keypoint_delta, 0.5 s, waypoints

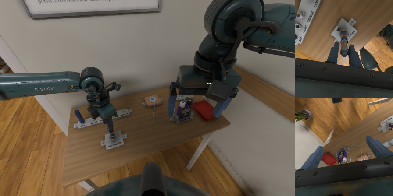R 123 244 217, 0 100 0, -100 0 3, 110. L -159 411 300, 0 100 0, 71 0 -71, 24. Base. Camera 545, 0 67 74, 100 0 0

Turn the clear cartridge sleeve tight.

R500500500 L502500499510499544487499457 B500500500
